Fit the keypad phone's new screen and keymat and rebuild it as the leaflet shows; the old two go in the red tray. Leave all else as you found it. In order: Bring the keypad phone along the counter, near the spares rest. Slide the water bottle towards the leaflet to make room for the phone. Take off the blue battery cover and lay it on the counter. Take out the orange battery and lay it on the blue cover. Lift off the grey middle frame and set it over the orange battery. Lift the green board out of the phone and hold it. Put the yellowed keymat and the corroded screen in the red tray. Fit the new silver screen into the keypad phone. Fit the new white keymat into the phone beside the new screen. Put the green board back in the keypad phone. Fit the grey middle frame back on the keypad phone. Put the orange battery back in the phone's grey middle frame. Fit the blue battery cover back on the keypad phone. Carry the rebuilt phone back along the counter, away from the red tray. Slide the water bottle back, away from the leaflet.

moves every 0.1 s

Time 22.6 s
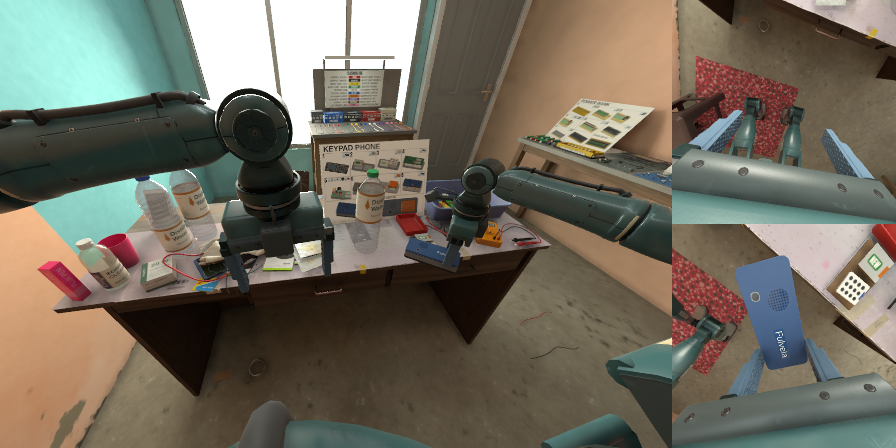C536 R569600350500600500548500588057e614544288 L479565304500600500597500524110e407520283 E486536

B505499498
B505499498
B505498498
B505498498
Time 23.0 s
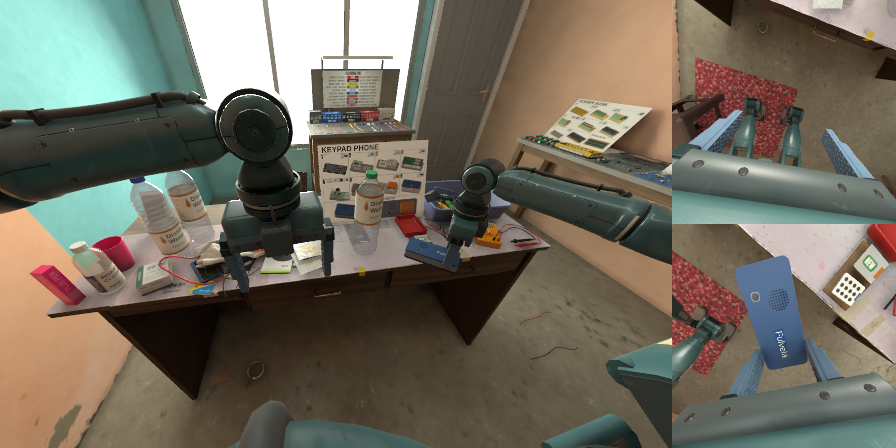C536 R569600350500600500548500588057e614544288 L479565304500600500597500524110e407520283 E486536

B504498498
B504498498
B504498498
B504499499
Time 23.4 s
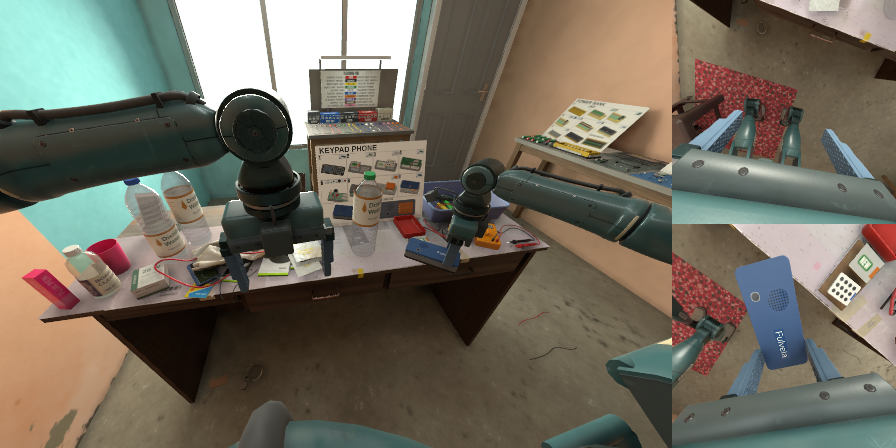C536 R569600350500600500548500588057e614544288 L479565304500600500597500524110e407520283 E486536

B504499499
B504499498
B503499498
B502499499
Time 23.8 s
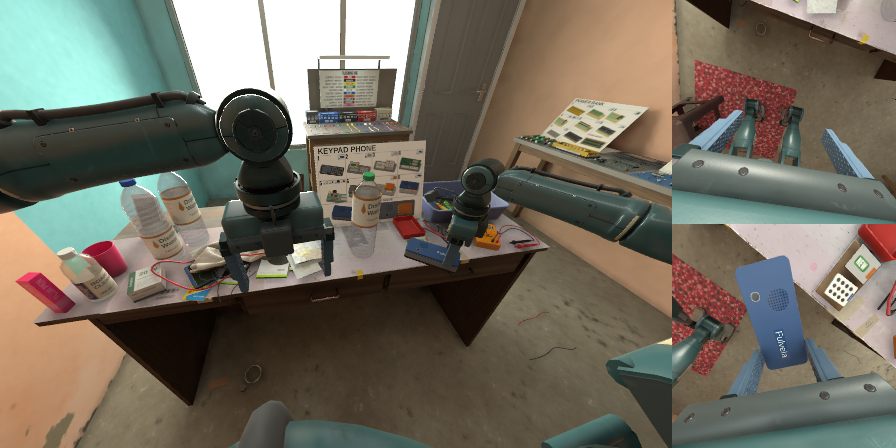C536 R569600350500600500548500588057e614544288 L479565304500600500597500524110e407520283 E486536

B502499499
B502499499
B502499500
hold
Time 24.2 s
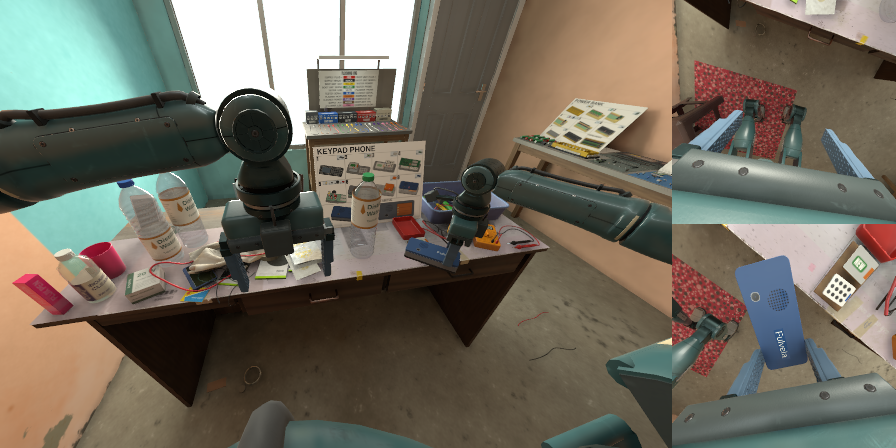C536 R569600350500600500548500588057e614544288 L479565304500600500597500524110e407520283 E486536

hold
hold
B501500499
B502499499
B503499499
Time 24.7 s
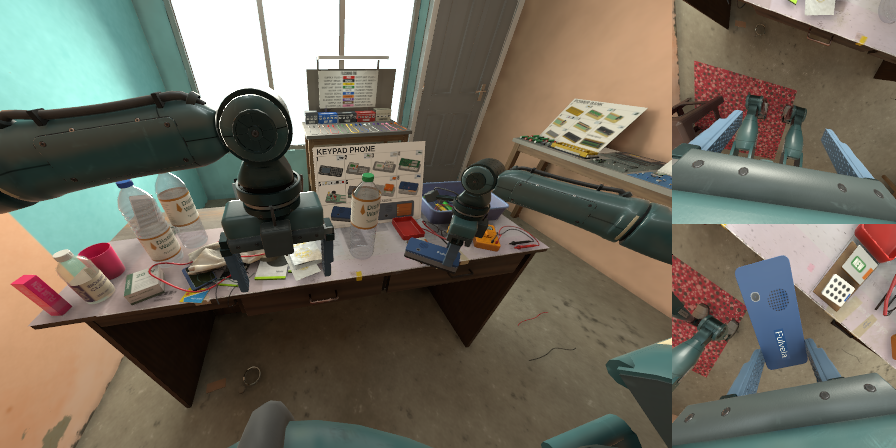C536 R569600350500600500548500588057e614544288 L479565304500600500597500524110e407520283 E486536

B504499498
B506498497
B507497497
B508497497
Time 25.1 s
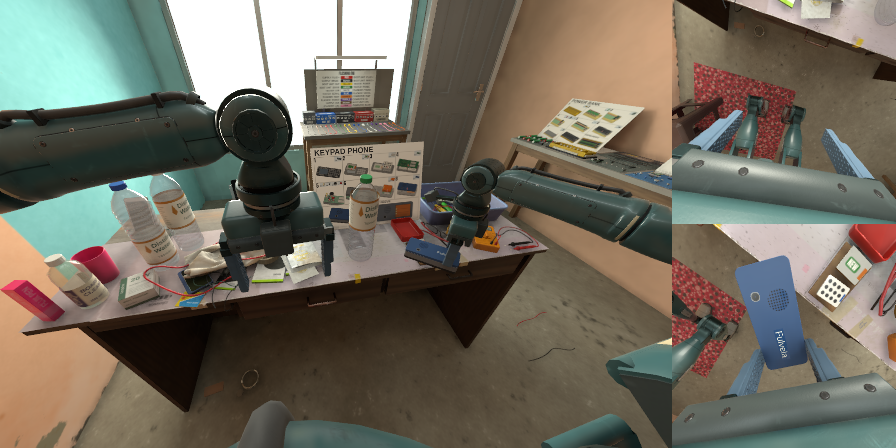C536 R569600350500600500548500588057e614544288 L479565304500600500597500524110e407520282 E486536

B508497497
B509497496
B509497496
B509496496
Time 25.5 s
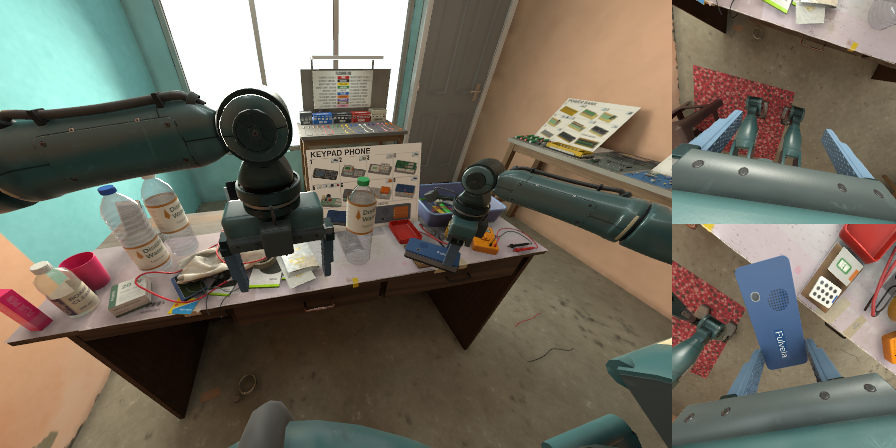C536 R569600350500600500548500588057e614544288 L479565304500600500597500524110e407520282 E486536

B509496496
B509497496
B509497497
B508497497
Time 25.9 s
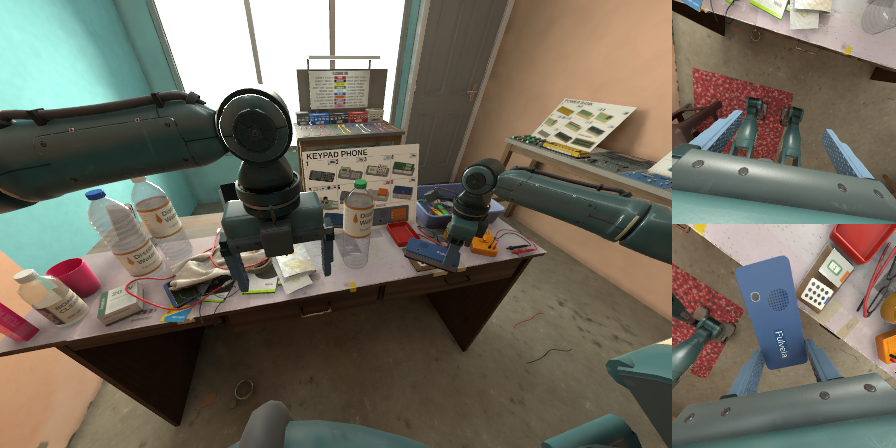C536 R569600350500600500548500588057e614544288 L479565304500600500597500524110e407520282 E486536

B507497497
B506498497
B505498498
B504499499
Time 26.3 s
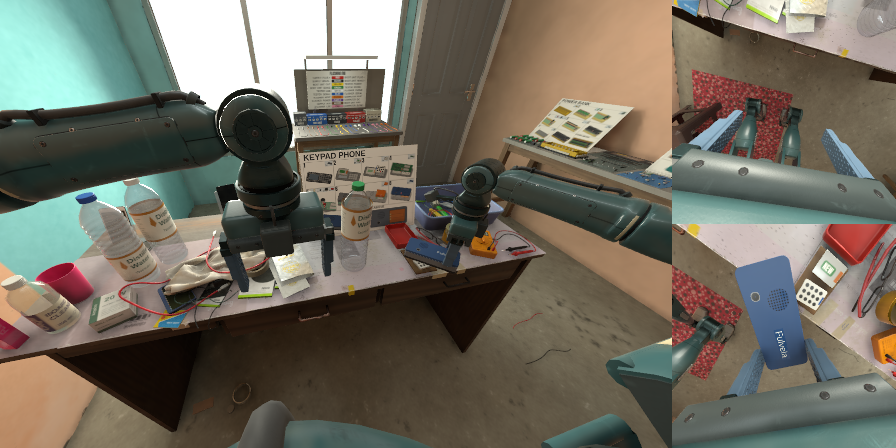C536 R569600350500600500548500588057e614544288 L479565304500600500597500524110e407520283 E486536

hold
hold
B501499499
B502499499
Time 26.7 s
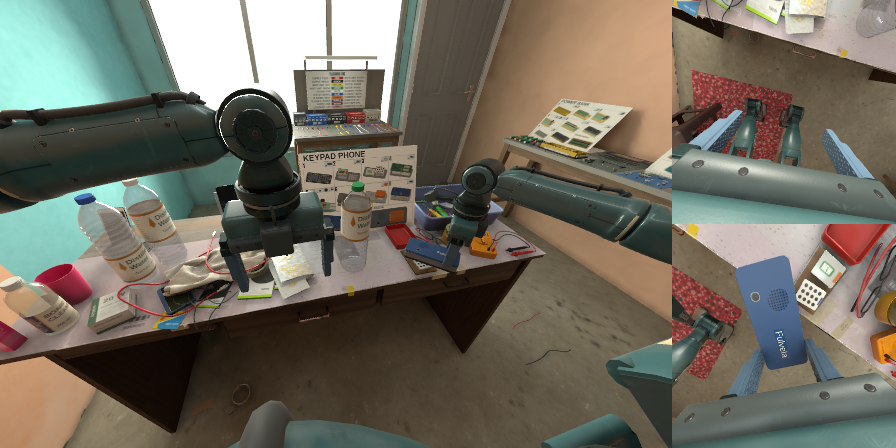C536 R569600350500600500548500588057e614544289 L479565304500600500597500524110e407520283 E486536

B504499499
B505498498
B506497497
B507497497
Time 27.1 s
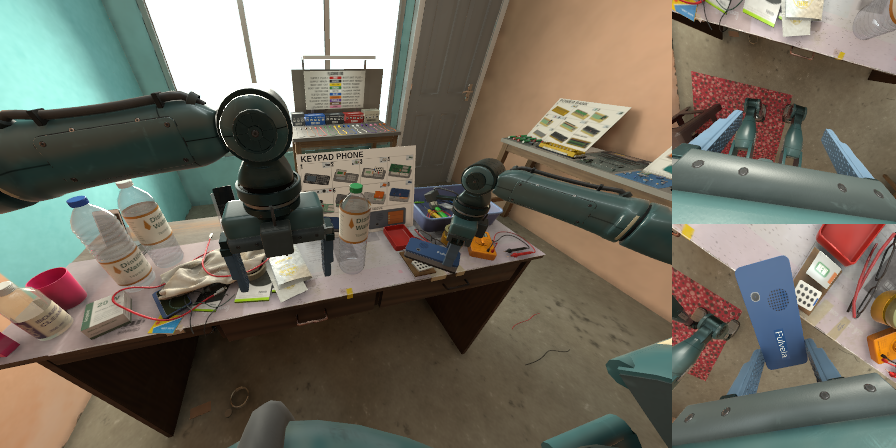C536 R569600350500600500548500588057e614544288 L479565304500600500597500524110e407520283 E486536

B508497497
B509497496
B509497496
B509497496
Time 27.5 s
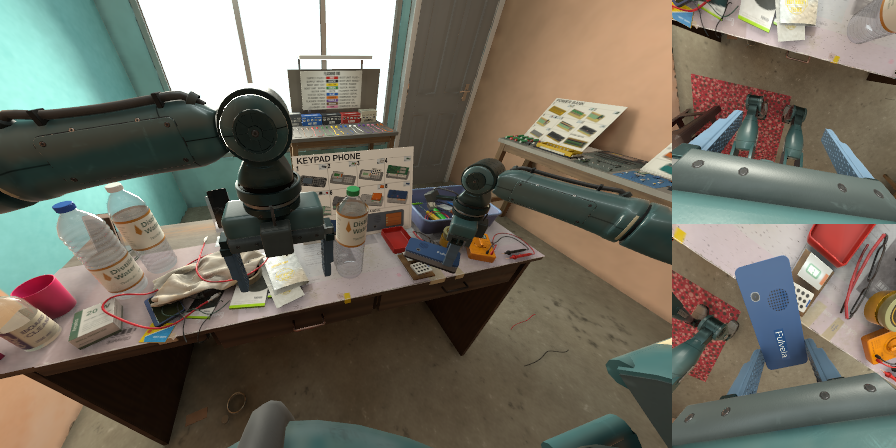C536 R569600350500600500548500588057e614544288 L479565304500600500597500524110e407520282 E486536

B510496496
B510496496
B509497497
B508497497
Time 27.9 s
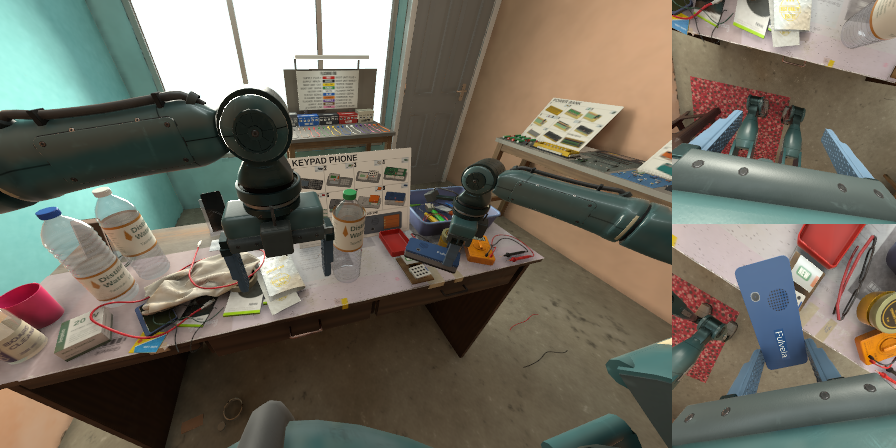C536 R569600350500600500548500588057e614544288 L479565304500600500597500524110e407520282 E486536

B507497497
B507497497
B506498497
B504499498
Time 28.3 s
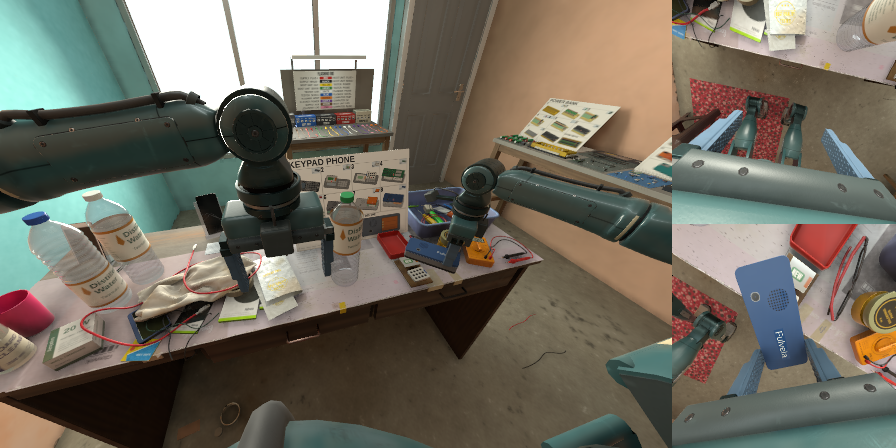C536 R569600350500600500548500588057e614544288 L479565304500600500597500524110e407520283 E486536

B502499499
B501499500
B505498498
B516495493
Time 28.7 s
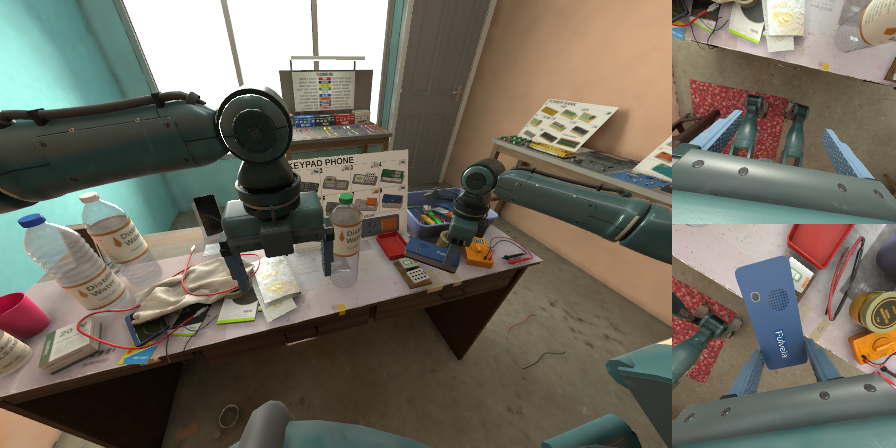C536 R569600350500600500548500588057e614544289 L479565304500600501597500524110e407520283 E486536

B530489487
B542484483
B547482481
B543483483
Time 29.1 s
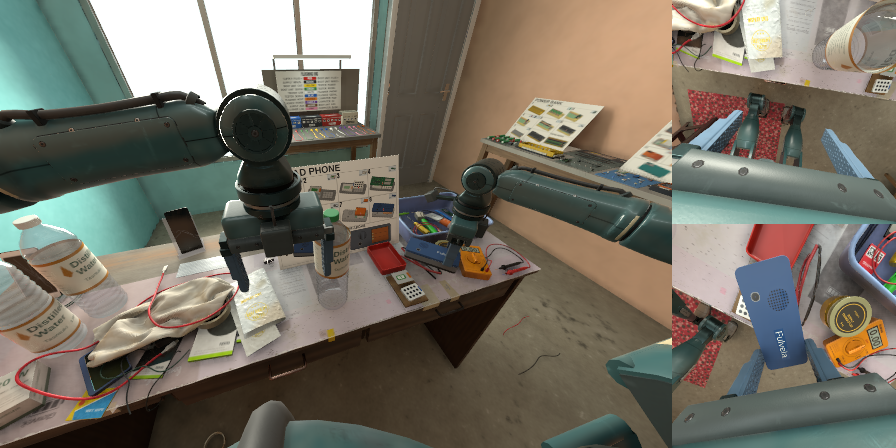C536 R569600350500600500548500588057e613544286 L479565304500600500597500524110e406519279 E486536

B532487487
B517494493
hold
hold
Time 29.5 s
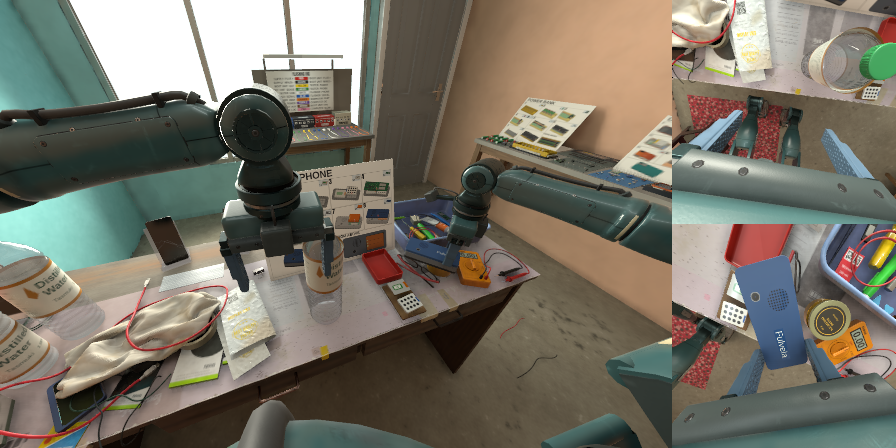C536 R569600350500600500548500588057e614544289 L479565304500600500597500524110e407520283 E486536

hold
hold
hold
hold
L501495503500502500460
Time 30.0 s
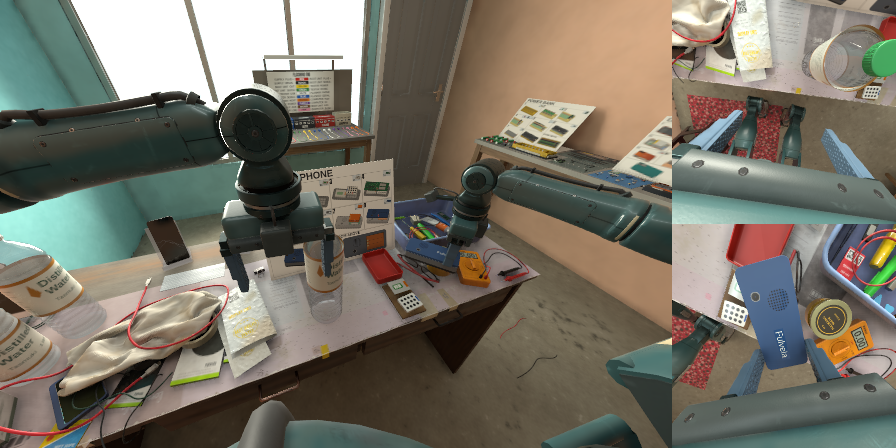C536 R569600350500600500548500588057e614544288 L479565304500600500597500524110e407520283 E486536

L503490507500504500460
L507483513500506500460
L510477519500509500460
L512473526500513500465
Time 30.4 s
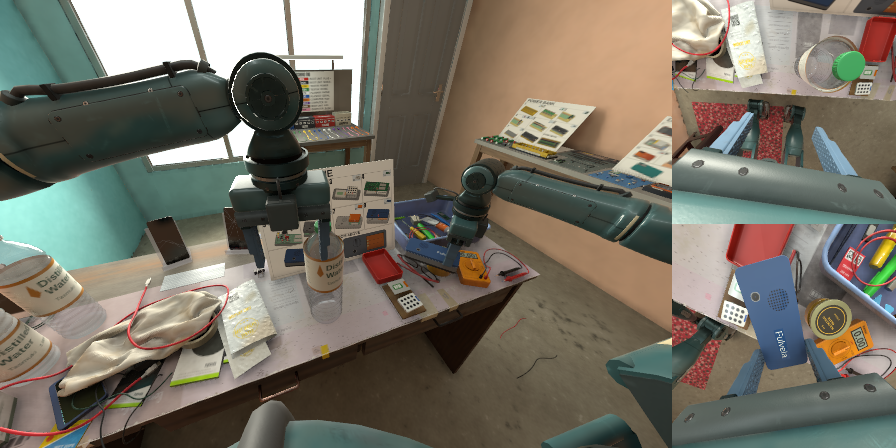C536 R569600350500600500548500588057e614544288 L481558310500600500599500515078e412517284 E486536

L515473532500515500500e529483504
L518479537500515500500e535482504
L519489539500515500500e538491506
L517500536500514500500
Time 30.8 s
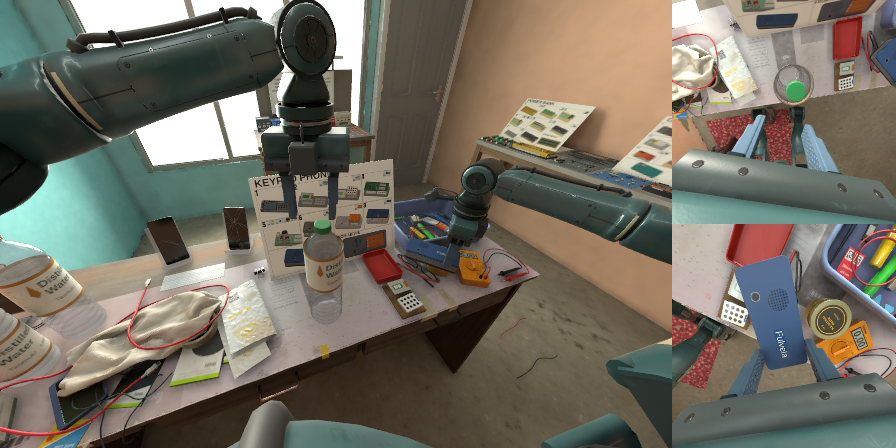C536 R569600350500600500548500588057e614544289 L488549325500600499600500492052e427511287 E486536

L513508529501513500500
L508512517501509499500
L503512508501505499500
L501507503501502500500
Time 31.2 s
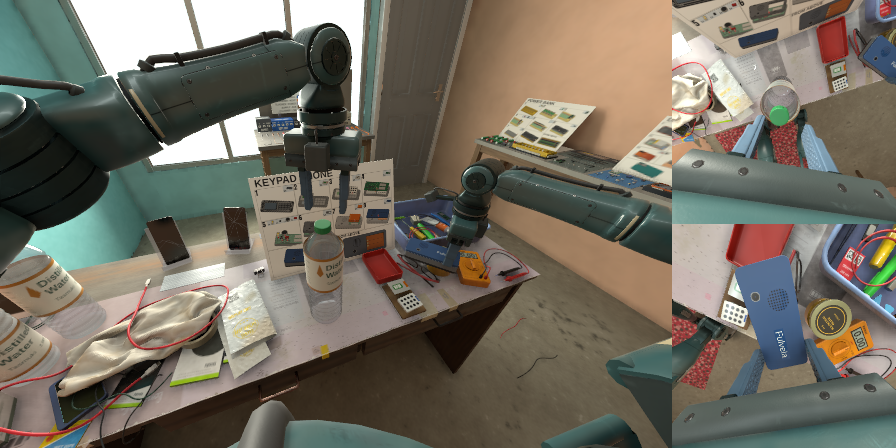C536 R569600350500600500548500588057e614544288 L492553334500600500598500478052e434515289 E486536

hold
hold
hold
L498503500500500500494
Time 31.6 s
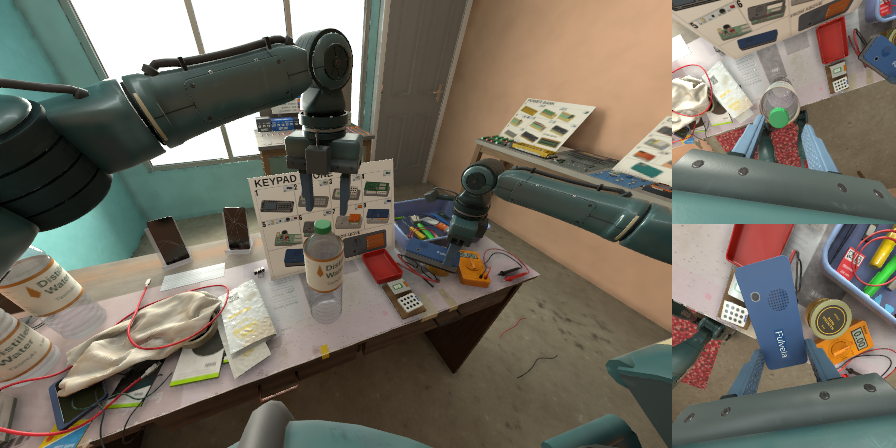C536 R569600350500600500548500588057e614544288 L492553334500600500597500478052e435515289 E486536

L496507499
L495513499
L495517499
L497516499
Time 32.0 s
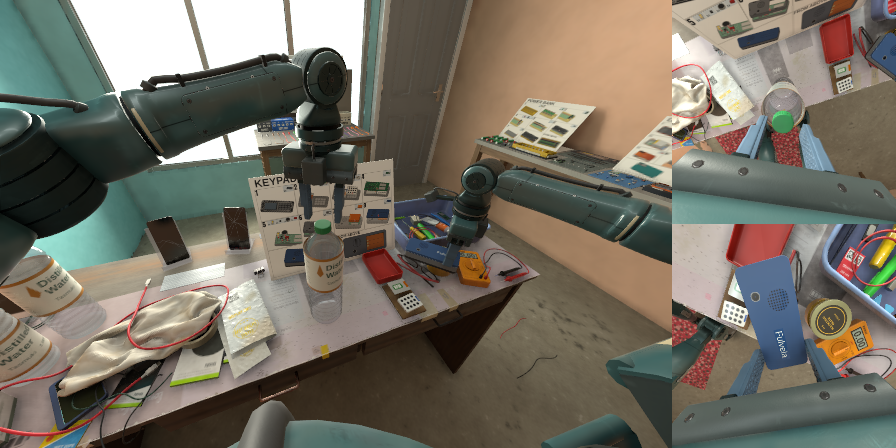C536 R569600350500600500548500588057e614544288 L491558333500600500597500478046e431517290 E486536

L499514499
L500510500
L500507500
L500505500
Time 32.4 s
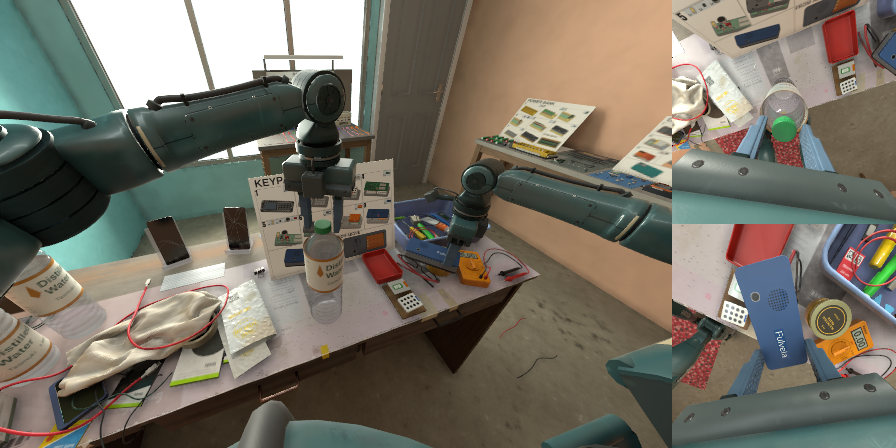C536 R569600350500600500548500588057e614544288 L490563333500600500597500478046e430520290 E486536

L499504500
hold
hold
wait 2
R498500499500495500500 L501500500500500500474
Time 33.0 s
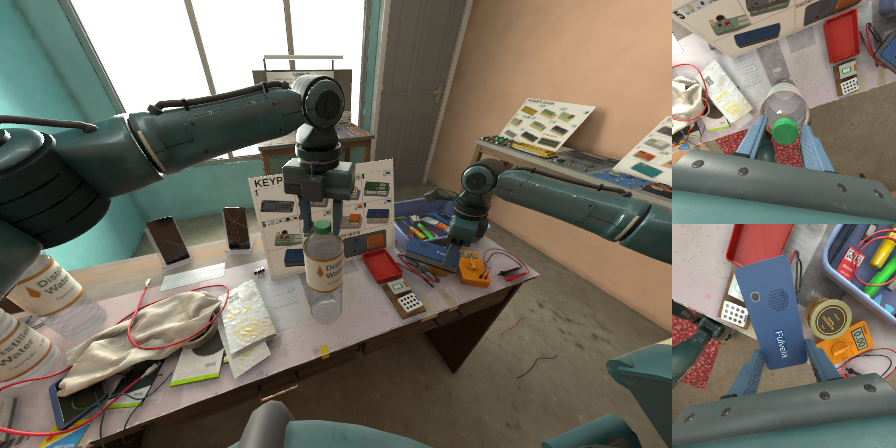C536 R569600350500600500548500588057e614544288 L490564333500600500597500478046e430521290 E486536

R495501498500489500500
R492501498500481500500 L500500500
R491501497501475500500
R490502496501472500500
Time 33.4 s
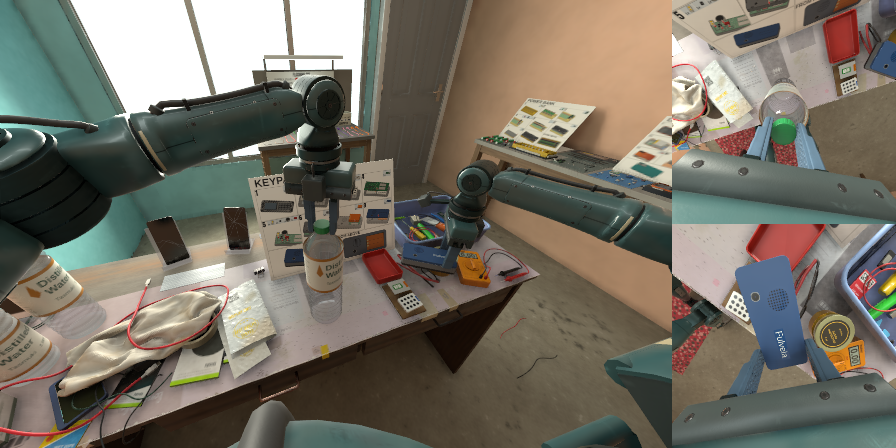C536 R566600349500600500522500597057e614545289 L490564333500600500597500478030e430521290 E486536

R489502496500472500500
R488502497500472500500
R489502497500472500500
R489502496500471500500 L500497500
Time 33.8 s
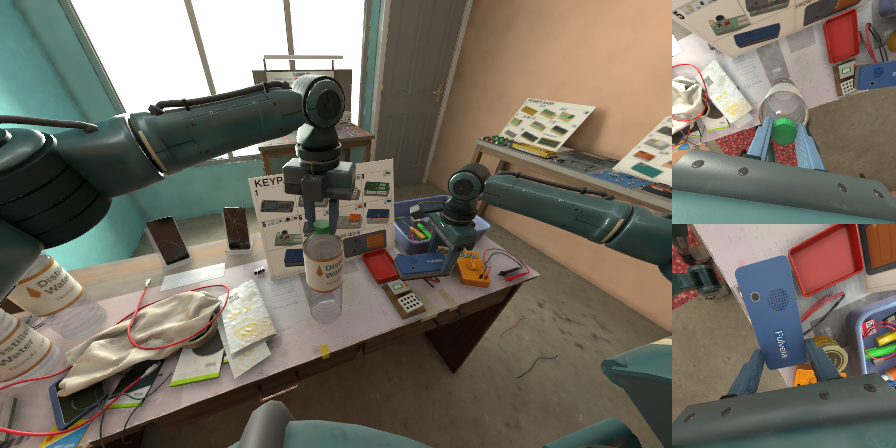C536 R561602347500600500479500598057e612546291 L490564333500600500597500478030e430521290 E486536

R489502496500471500500 L500494500
R489502497500472500500e497498504 L498493500
R490502497500472500500e497497504 L496494501
R491502497501472501500 L493496503
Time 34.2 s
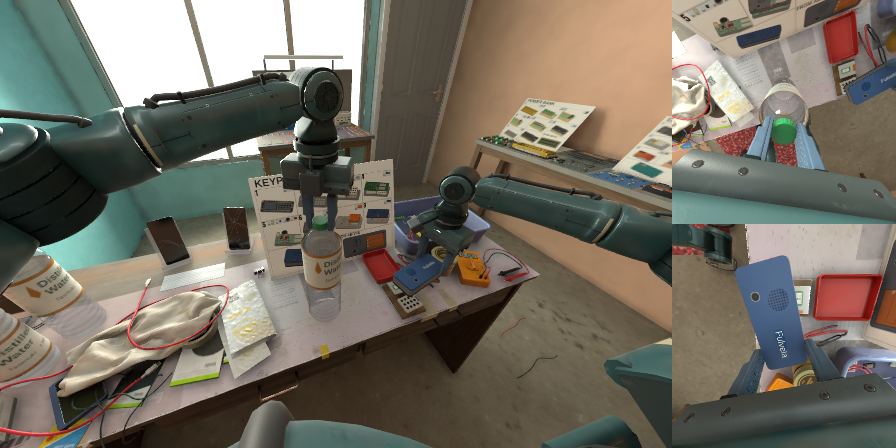C536 R556603346501600500439500579057e611545293 L489562334500600500597500478030e430519290 E486536

R491502497500472501500 L490498505e494497498
R490502497500474500500 L485499507e492497498
R489502496500475500500 L481500509
R488502496500473500500 L477500510
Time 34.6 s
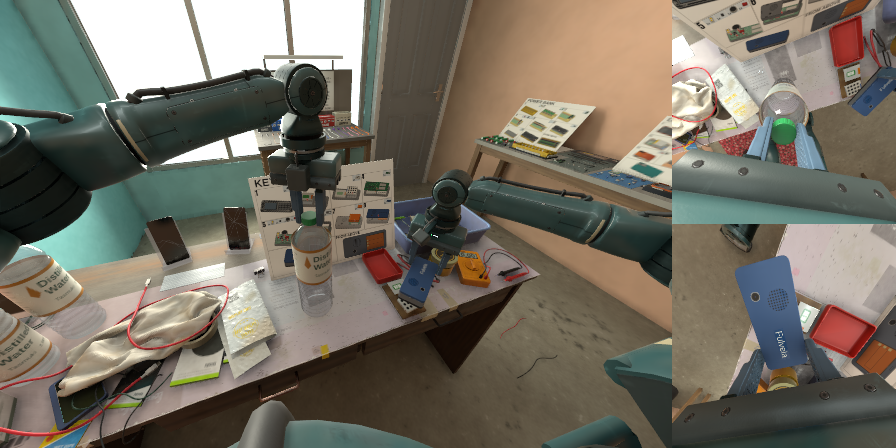C536 R552604344500600500413500549057e610546294 L483561337500600500597500478030e426519289 E486536

R488502496500472500500 L475500511
R488503496500472500500 L473500512
R489502496500471500500 L473500512
R489502496500471500500 L475500512
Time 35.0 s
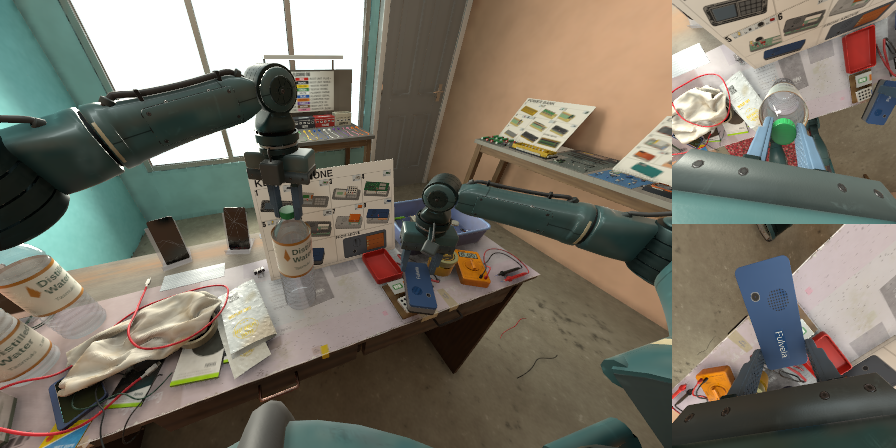C536 R547605342500600500400500507057e607547296 L472561342500600500597500478030e421520288 E486536

R489502496501472500500e495498505 L477500510
R489502496501471500500 L480500509
R489502496500471500500 L484500507
R488503496500471500500 L489501505
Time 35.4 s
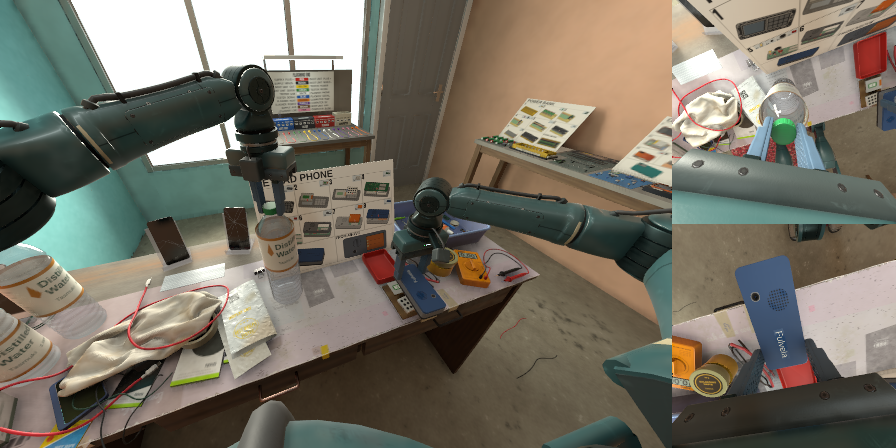C536 R542607341500600500407500463057e605547298 L463561346500600500597500478030e418521288 E486536

R488502496500472500500 L493502504
R488502496500473500500 L495503502
R489502496500475500500 L497505501
R490502497500474500500 L499505500
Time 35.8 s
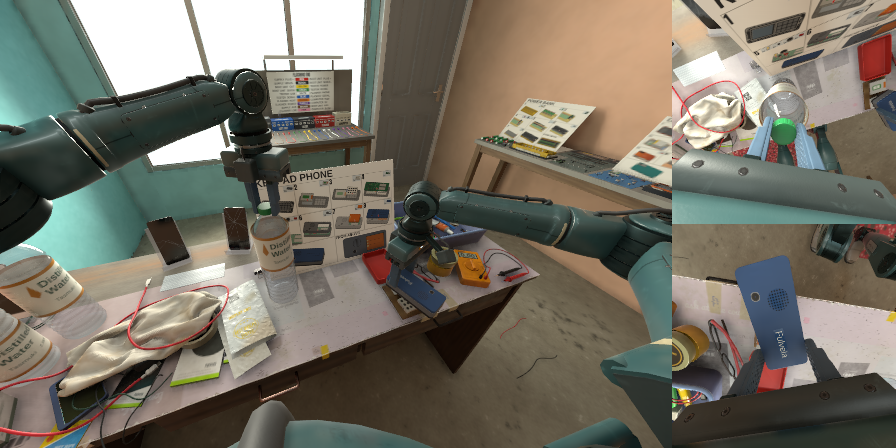C536 R537608339500600500430500429057e603548301 L460563347500600500597500478030e417522288 E486536

R491502497500473500500e495497505 L500504500
R491502497500473500500 L500503500
R490501497500472500500 L500503500e499498499
R490501496500471500500
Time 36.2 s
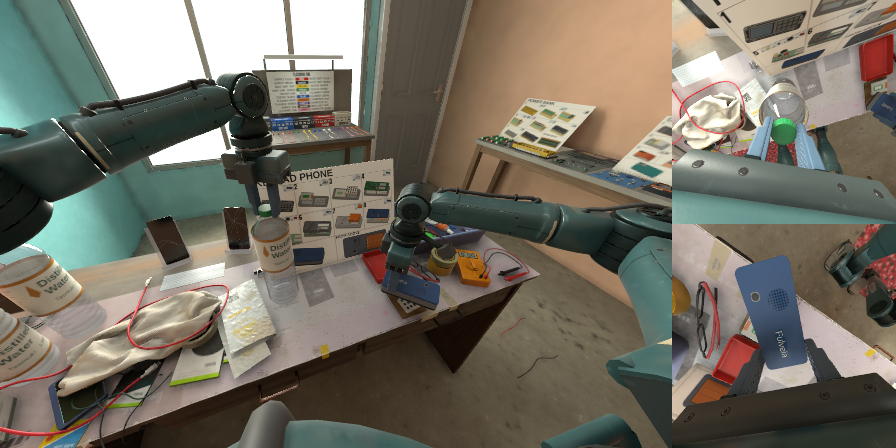C536 R532608338500600500465500406057e600548303 L460564347500600500597500478030e416522288 E486536

R490502496501471500500
R489503496501471500500
R488502497500472499500
R489502497500472499500
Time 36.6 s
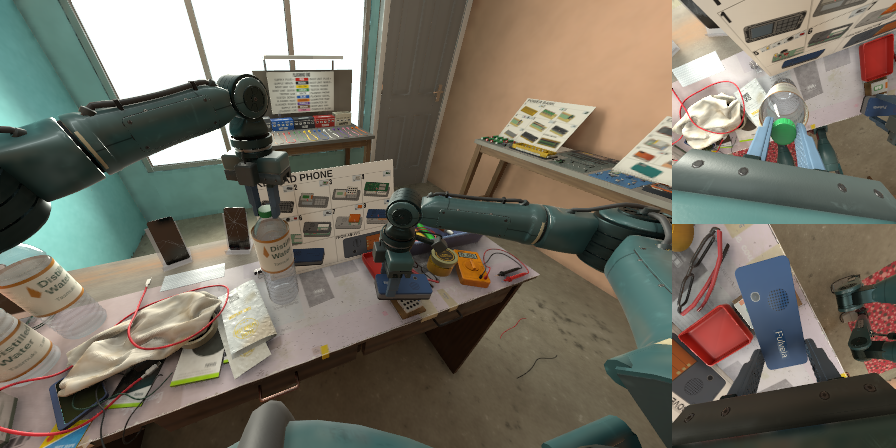C536 R527610336500600500509500400057e597549305 L460564347500600500597500478030e416522288 E486536

R489502497500471500500
R490502496500472500500
R490502496500474500500
R492502497500480500500
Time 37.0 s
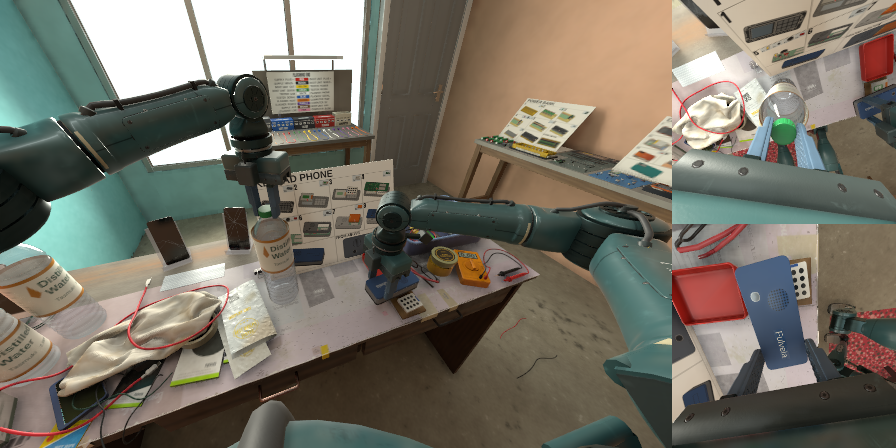C536 R523611334500600500549500413057e594549307 L460564347500600500597500478030e416522287 E486536

R495501499500487500500
R498500500501493500500
hold
R500500500500500500500
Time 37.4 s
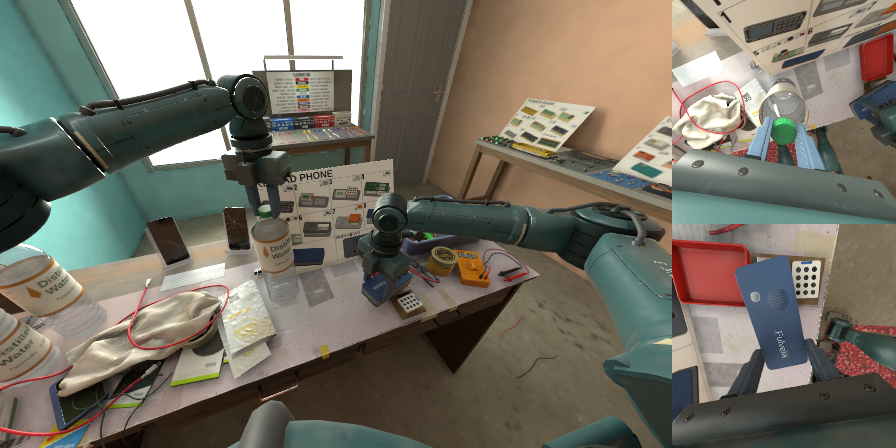C536 R522611334500600500560500420057e593550308 L460564347500600500597500478030e416522287 E486536

hold
hold
R495502498e496497503
R489505496 L500501500500500500520
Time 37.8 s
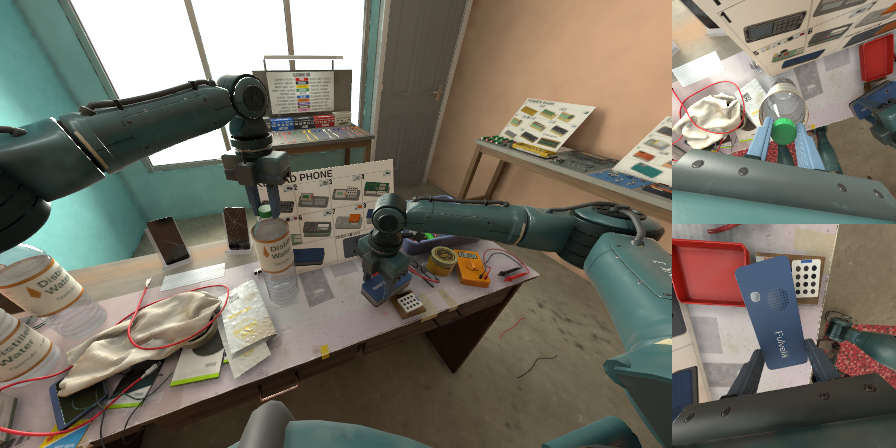C536 R521612334500600500560500420057e592549308 L460564347500600500597500478030e416522288 E486536

R481508494
R474512492
R471515490
R473517490 L500499500
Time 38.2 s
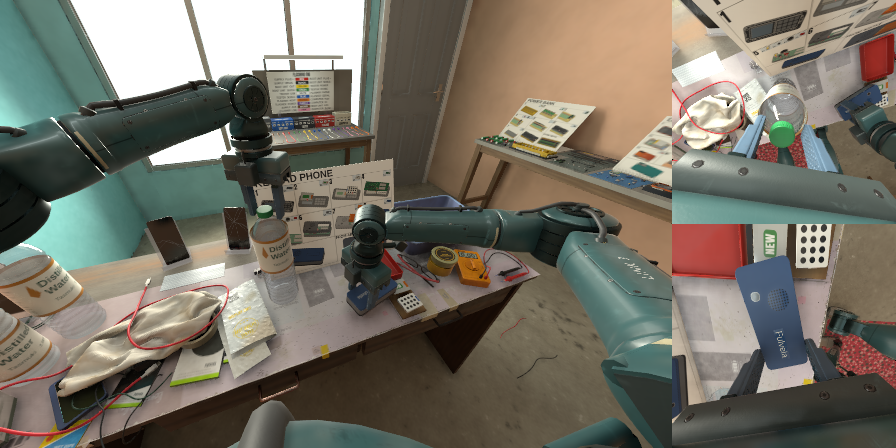C536 R510617330500600500560500420057e584552312 L460564347500600500597500478050e416522287 E486536

R481517494500501500500 L500494500
R491516497 L500489500
R497512499 L501484499
R500507500 L500482497500500500518
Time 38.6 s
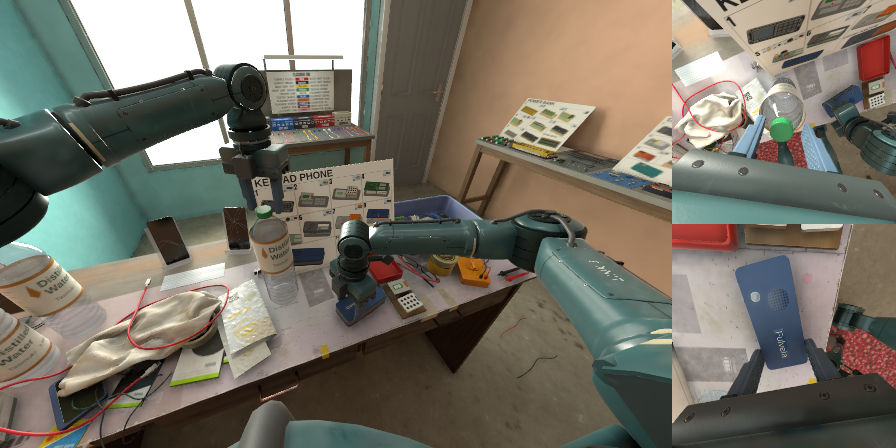C536 R505624328500600500559500420057e579556314 L460560347500600500597500478050e417520287 E486536

R500504500 L498482491502501499500
R500503500 L496482482504503499500
L494485471506506498500
L495489461507508498500e460494478
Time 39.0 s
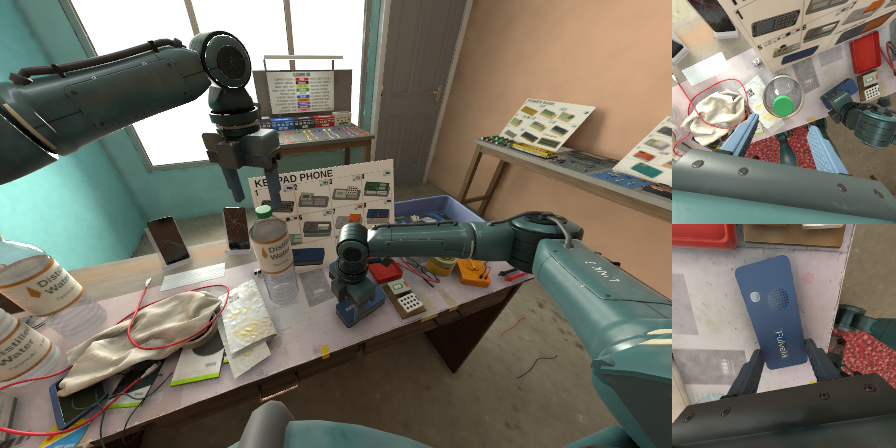C536 R505625328501600500560500420057e579557314 L459552339502600506596500473068e408517283 E486536

L500491455509509497500e462494476
L507492454509509497500
L515497462507508497500
L522503473506507497500
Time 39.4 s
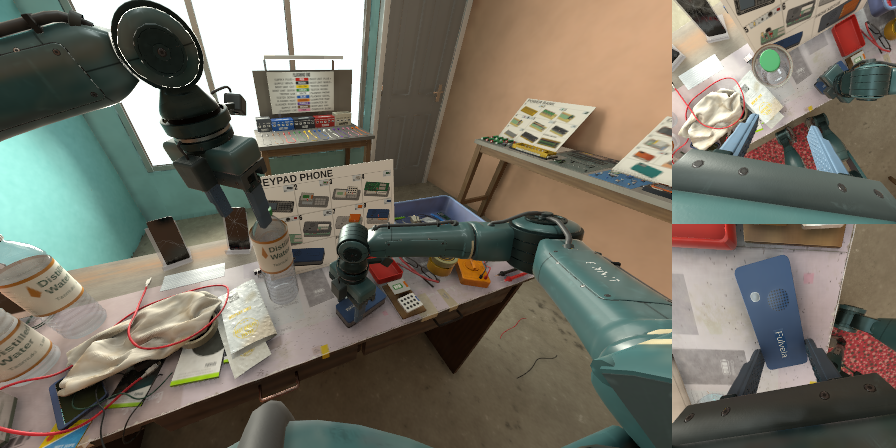C536 R505625328500600500560500420057e579557314 L462549320508598519592500460068e395515274 E486536

L526516482506507496500
L526529489506507495500
R500501500 L524540496507509494500
L521545501508510492500e492527502
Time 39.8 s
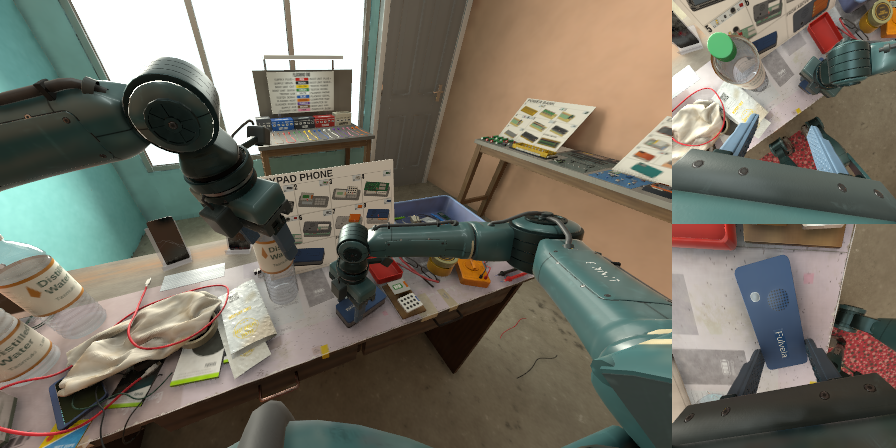C536 R505625328500600500560500420057e579557314 L473561315517595527587499450068e394522276 E486536

L519548504508510492500
L519549505508510493500
L519549506508509493500
L518549506508508493500
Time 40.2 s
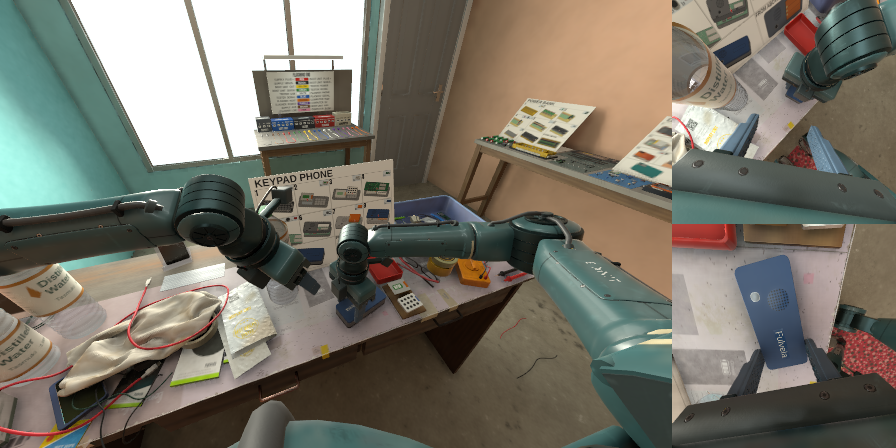C536 R505625328500600500560500420057e579557314 L481583317531588535578497437068e392536277 E486536

L518549505508508493500
L518549505508509494500e502535499
L517548506508509494500e504534498
L517546506507508494500e504536496
